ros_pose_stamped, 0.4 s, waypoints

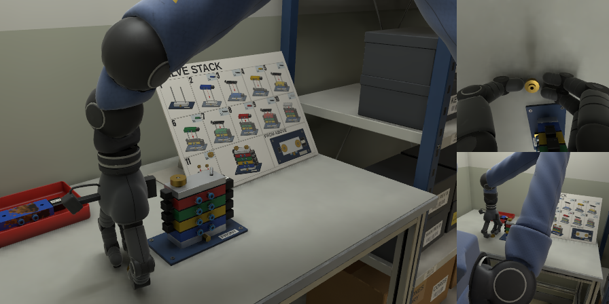R 640 4 8, 0 0 -100, 94 -34 0, 30, tips 0 -27 158, 15 26 159, -15 25 159. Base. Camera 152 331 427, 61 -71 -36, -76 -65 0
pose: {position: {x: 0.6396, y: 0.0036, z: 0.0079}, orientation: {x: -0.820, y: -0.572, z: 0.000, w: 0.001}}
gripper: {position: 0.0300}
thumb: {thumb_x: 0.0000, thumb_y: -0.0270, thumb_z: 0.1577}
index: {index_x: 0.0152, index_y: 0.0257, index_z: 0.1591}
middle: {middle_x: -0.0152, middle_y: 0.0254, middle_z: 0.1593}
base: {forward: 0.0000, left: 0.0000, turn_left: 0.000}

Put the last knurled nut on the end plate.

pose: {position: {x: 0.6396, y: 0.0041, z: 0.0018}, orientation: {x: -0.820, y: -0.572, z: -0.001, w: 0.000}}
gripper: {position: 0.0340}
thumb: {thumb_x: 0.0000, thumb_y: -0.0283, thumb_z: 0.1587}
index: {index_x: 0.0152, index_y: 0.0268, index_z: 0.1603}
middle: {middle_x: -0.0152, middle_y: 0.0281, middle_z: 0.1606}
